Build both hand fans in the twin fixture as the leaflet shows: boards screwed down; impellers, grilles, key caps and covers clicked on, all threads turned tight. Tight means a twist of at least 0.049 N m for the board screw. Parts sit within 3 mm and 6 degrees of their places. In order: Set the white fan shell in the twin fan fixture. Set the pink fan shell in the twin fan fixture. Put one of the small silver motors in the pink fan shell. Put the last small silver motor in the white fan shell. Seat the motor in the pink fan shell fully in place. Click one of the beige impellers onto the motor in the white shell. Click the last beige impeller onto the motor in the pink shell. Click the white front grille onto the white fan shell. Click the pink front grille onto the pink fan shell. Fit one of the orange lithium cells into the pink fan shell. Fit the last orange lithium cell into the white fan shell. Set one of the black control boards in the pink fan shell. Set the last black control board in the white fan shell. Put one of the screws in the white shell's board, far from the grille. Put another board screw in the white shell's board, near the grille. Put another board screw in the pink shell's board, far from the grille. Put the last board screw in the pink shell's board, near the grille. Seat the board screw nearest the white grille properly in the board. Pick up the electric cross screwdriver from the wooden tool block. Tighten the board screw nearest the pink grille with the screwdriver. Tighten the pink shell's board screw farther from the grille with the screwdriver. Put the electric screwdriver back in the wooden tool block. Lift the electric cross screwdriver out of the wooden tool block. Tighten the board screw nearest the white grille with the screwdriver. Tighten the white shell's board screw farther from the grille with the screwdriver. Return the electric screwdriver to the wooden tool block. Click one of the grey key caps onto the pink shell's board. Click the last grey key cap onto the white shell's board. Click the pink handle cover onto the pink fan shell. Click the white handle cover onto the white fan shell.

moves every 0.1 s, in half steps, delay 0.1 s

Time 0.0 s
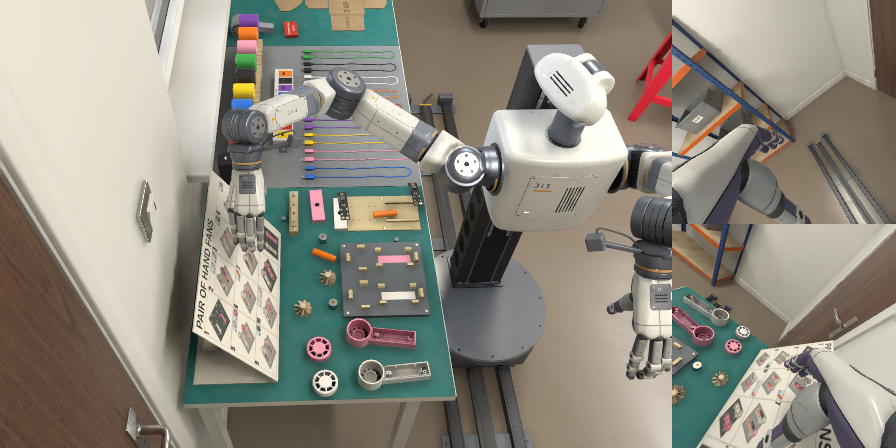C553 R465769447500600500504500400096t515488623i521606624m504606625r487607622l472604602e510747530 L628733362500600500496500600096t515512623i521394624m504394625r487393622l472396602e688721429

hold
R500498500 L500498500
R500492500e500492500 L500492500e500492500
R500484500e500484500 L500484500e500484500
R500476500e500476500 L500476500e501476498
R500470500e500470500 L500470500e501468498
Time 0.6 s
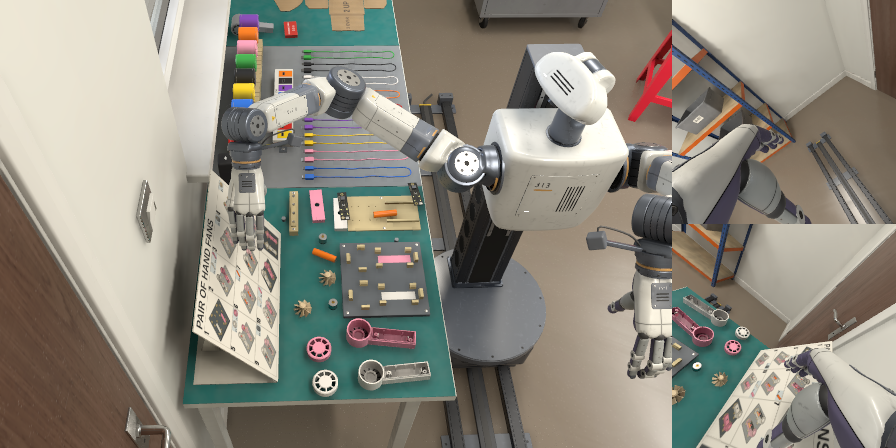C553 R465768447500600500504500400096t515488623i521606624m504606625r487607622l472604602e510746530 L628731362500600500496500600096t515512623i521394624m504394625r487393622l472396602e688720430

R500462500e500460500 L500462500e501460498
R500454500e500454500 L500454500e500454500
R500448500e501450498 L500448500e497452503
R500442500e500450497 L500442500e491450505
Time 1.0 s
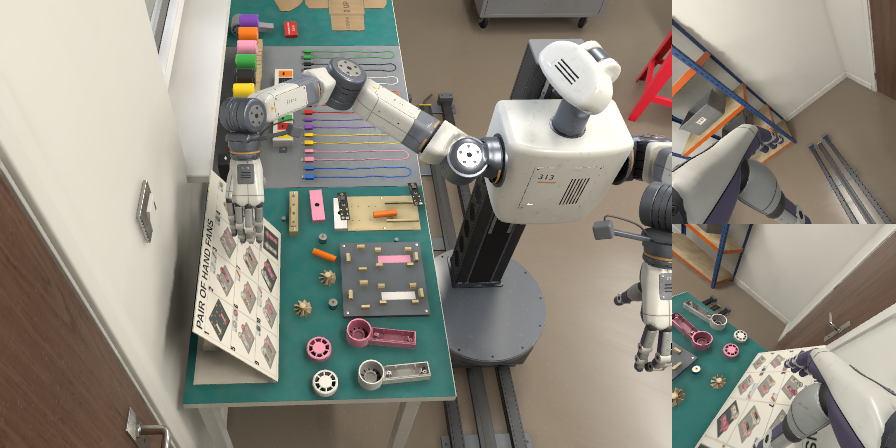C553 R465760447500600500504500400096t515488623i521606624m504606625r487607622l472604602e510738530 L628724362500600500496500600096t515512623i521394624m504394625r487393622l472396602e688712429

R500446500e500452497 L500446500e495452503
R500454500e500454500 L500454500e500454500
R500456500e500454500 L500456500e503454500
R500454500e500454500 L500454500e500454500
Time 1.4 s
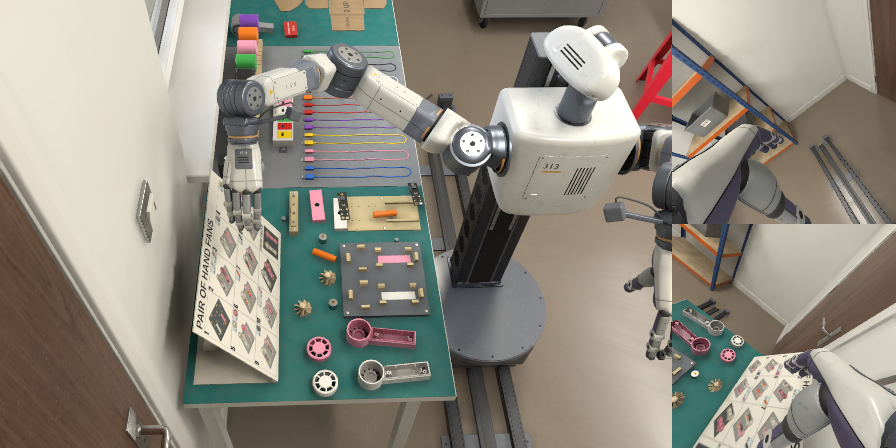C553 R465749447500600500504500400096t515488623i521606624m504606625r487607622l472604602e510729529 L627713362500600500496500600096t515512623i521394624m504394625r487393622l472396602e687702430

R500452500e500454500 L500452500e499454502
R500456500e500454500 L500456500e500456500
R500456500e500454500 L500454500e500456500
R500456500e500456500 L500456500e501456498
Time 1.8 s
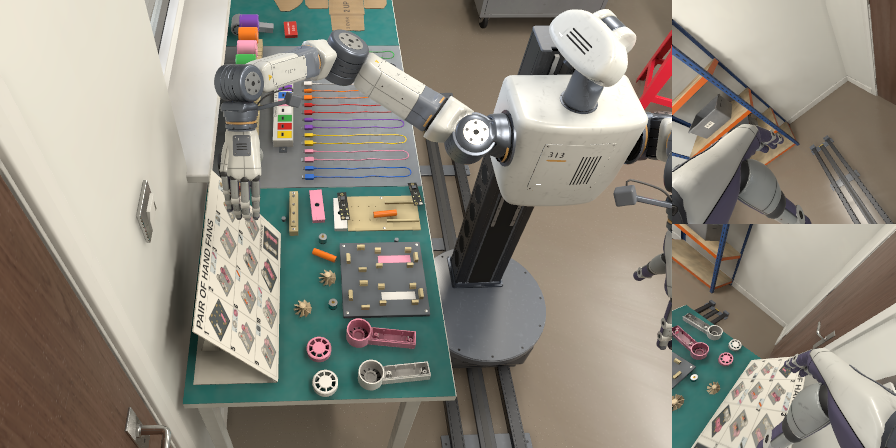C553 R465740447500600500504500400096t515488623i521606624m504606625r487607622l472604602e510719529 L628704362500600500496500600096t515512623i521394624m504394625r487393622l472396602e687693430

R500454500e500454500 L500454500e500454500
R500456500e500456500 L500456500e502454501
R500456500e500456500 L500456500e502454501
R500458500e500456500 L500458500e501456498
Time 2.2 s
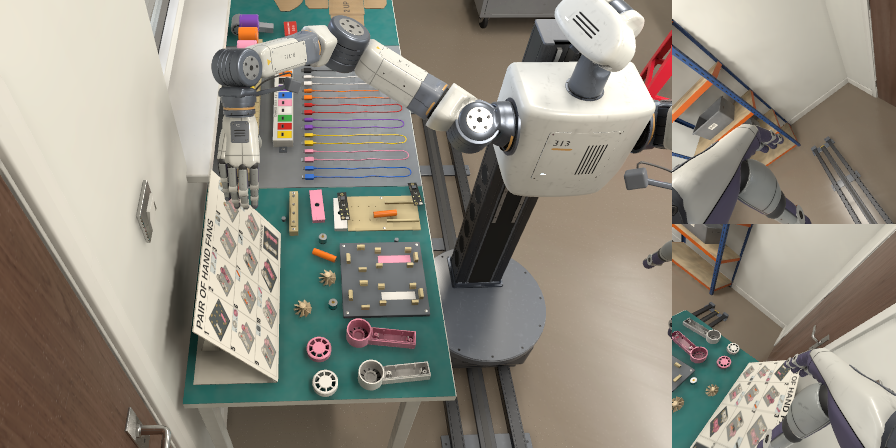C553 R465731447500600500504500400096t515488623i521606624m504606625r487607622l472604602e510710529 L628695362500600500496500600096t515512623i521394624m504394625r487393622l472396602e687684430

R500454500e500454500 L500454500e500456500
R500456500e500454500 L500454500e500456500
R500456500e500456500 L500456500e500454500
R500456500e500456500 L500456500e500456500
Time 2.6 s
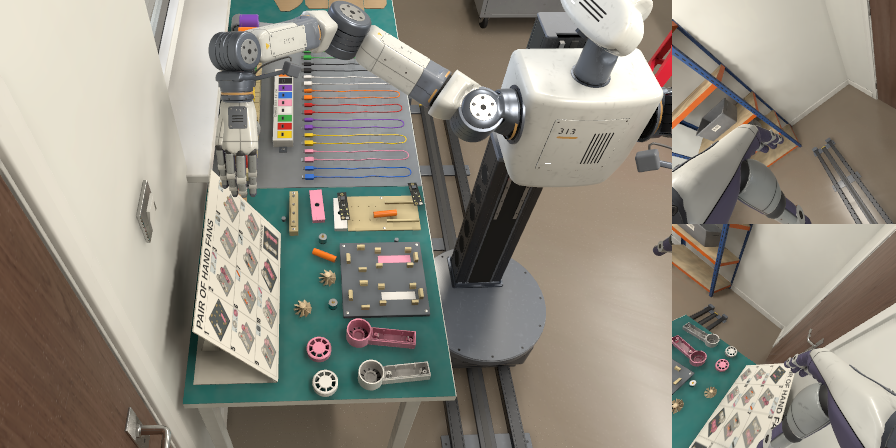C553 R465722447500600500504500400096t515488623i521606624m504606625r487607622l472604602e510701529 L628686362500600500496500600096t515512623i521394624m504394625r487393622l472396602e687675430

R500454500e500456500 L500456500e500456500
R500456500e500456500 L500456500e501456498
R500458500e500456500 L500456500e503456500
R500456500e500454500 L500456500e500454500
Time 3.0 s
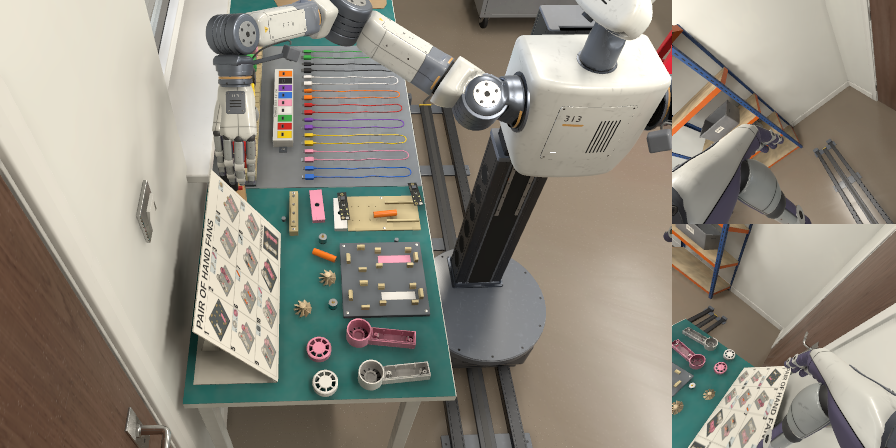C553 R465713447500600500504500400096t515488623i521606624m504606625r487607622l472604602e510692529 L627677362500600500496500600096t515512623i521394624m504394625r487393622l472396602e687666430

R500454500e500454500 L500456500e500454500
R500454500e500456500 L500456500e500456500
R500458500e500456500 L500456500e501456498
R500454500e500454500 L500454500e500454500
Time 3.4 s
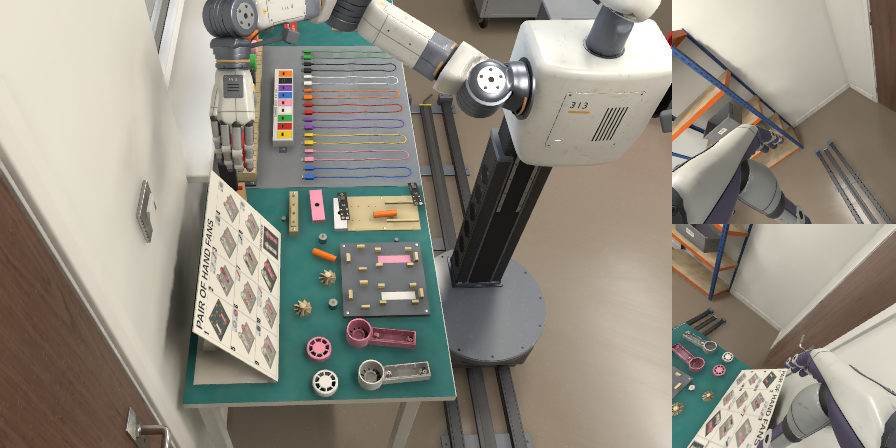C553 R465704447500600500504500400096t515488623i521606624m504606625r487607622l472604602e510683529 L628668362500600500496500600096t515512623i521394624m504394625r487393622l472396602e687657430

R500454500e500454500 L500454500e500452500
R500454500e500454500 L500454500e500454500
R500456500e500454500 L500454500e500456500
R500454500e500454500 L500454500e500454500
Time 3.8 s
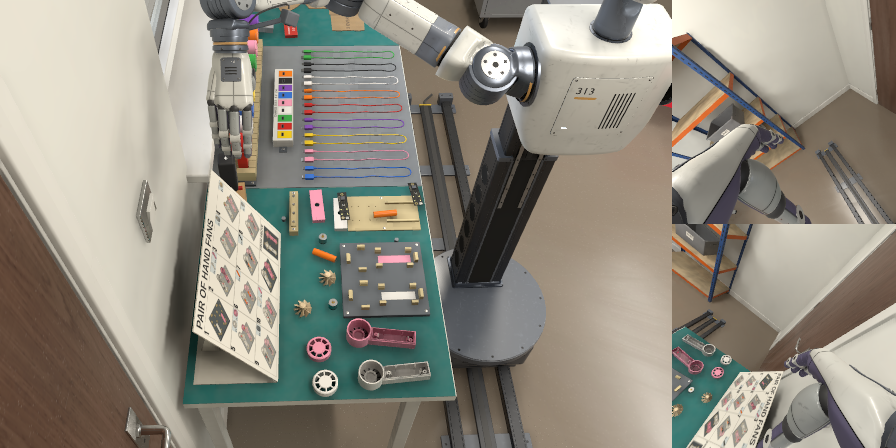C553 R465695447500600500504500400096t515488623i521606624m504606625r487607622l472604602e510674529 L628659362500600500496500600096t515512623i521394624m504394625r487393622l472396602e687648430

R500458500e500456500 L500458500e503456500
R500464500e500458503 L500464500e507458498
R500472500e500464503 L500472500e508464496
R500480500e500476503 L500482500e505476497
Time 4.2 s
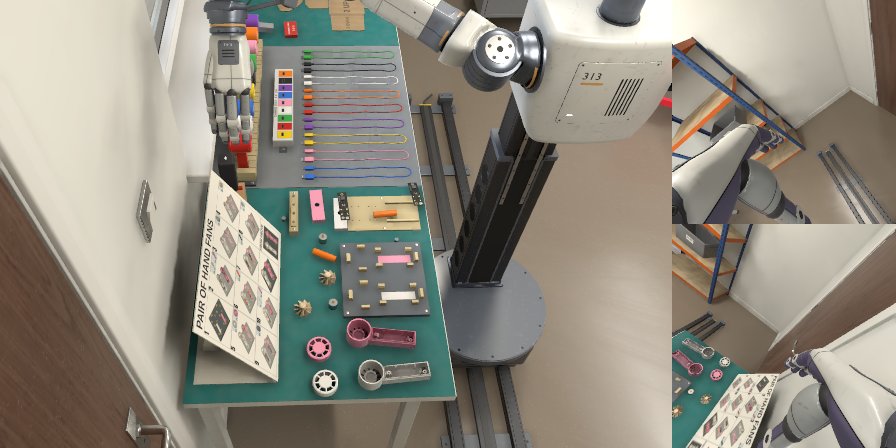C553 R465687447500600500504500400096t515488623i521606624m504606625r487607622l472604602e510665530 L628650362500600500496500600096t515512623i521394624m504394625r487393622l472396602e688639430

R500488500 L500488500e501488498
hold
hold
hold
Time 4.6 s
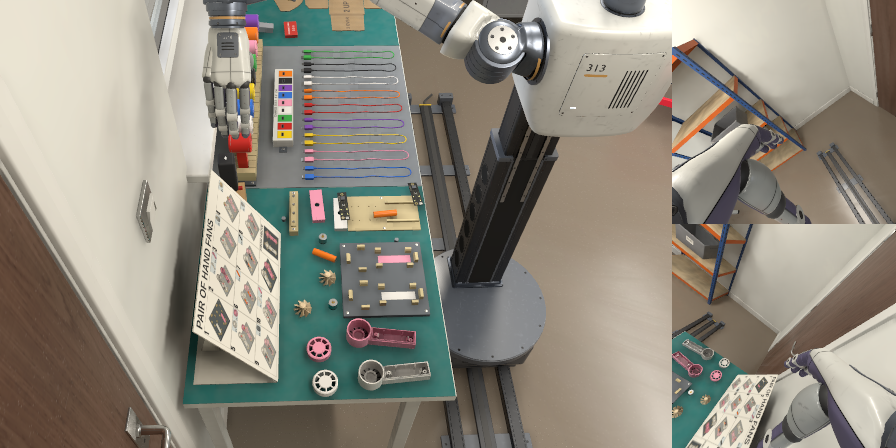C553 R465684447500600500504500400096t515488623i521606624m504606625r487607622l472604602e510662530 L628648362500600500496500600096t515512623i521394624m504394625r487393622l472396602e689636429

B501500497
B504500487
L500500500 B509500472
B514500456
